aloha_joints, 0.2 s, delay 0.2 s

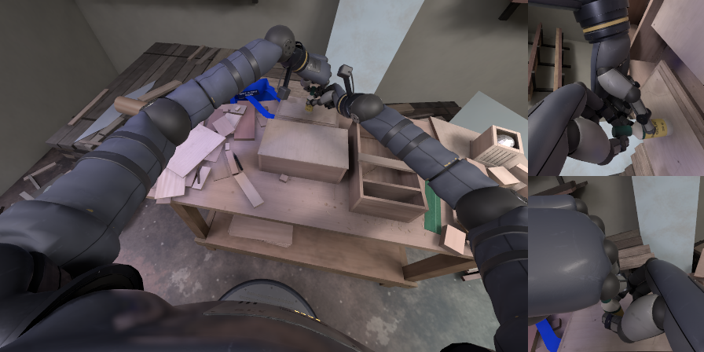R joints 63 26 -66 75 -142 33 -87, 736 -27 898, 27 76 -59, 95 -31 5, 4, tips 16 34 124, 16 62 125, 6 45 62, -10 43 56, -22 42 51. L joints 75 10 -62 58 72 -53 -59, 737 -23 938, 58 2 -82, -6 100 -2, 2, tips 15 -36 124, 16 -60 125, 7 -45 63, -10 -43 56, -22 -42 51. Torso joints 617. Camera 120 14 1317, 56 11 -82, 19 -98 0
[1.314, 0.179, -1.081, 1.013, 1.252, -0.922, -1.025, 0.02, 0.015, -0.036, 0.124, 0.016, -0.060, 0.125, 0.007, -0.045, 0.063, -0.010, -0.043, 0.056, -0.022, -0.042, 0.051, 1.094, 0.451, -1.157, 1.314, -2.477, 0.584, -1.524, 0.05, 0.016, 0.034, 0.124, 0.016, 0.062, 0.125, 0.006, 0.045, 0.062, -0.010, 0.043, 0.056, -0.022, 0.042, 0.051, 0.617]

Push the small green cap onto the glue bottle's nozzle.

[1.322, 0.174, -1.078, 1.004, 1.256, -0.928, -1.028, 0.06, 0.015, -0.033, 0.124, 0.015, -0.063, 0.125, 0.007, -0.045, 0.063, -0.010, -0.044, 0.056, -0.021, -0.041, 0.051, 1.093, 0.448, -1.161, 1.307, -2.474, 0.583, -1.527, 0.00, 0.016, 0.053, 0.117, 0.019, 0.044, 0.118, 0.006, 0.045, 0.063, -0.011, 0.043, 0.055, -0.022, 0.042, 0.051, 0.617]
